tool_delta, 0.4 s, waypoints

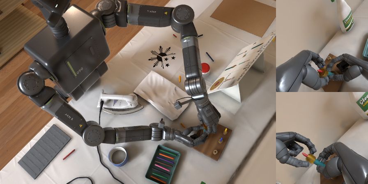R 137 1190 452, 90 0 43, 43 0 -90, 10, tips 15 33 124, 24 58 125, 6 58 125, -9 40 60, -21 40 54. L 141 1143 455, 0 100 0, -53 0 85, 32, tips 15 -23 124, 23 -71 125, 6 -70 125, -10 -40 66, -21 -39 59. Base. Camera 1270, -12 86 49, 99 14 0

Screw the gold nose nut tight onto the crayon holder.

R500500500500500500490t502520493i498491497m499490496r499501498l500502497 L497499500500500500495t500497499i500504500m500502500r500500500l500500500 B500500500
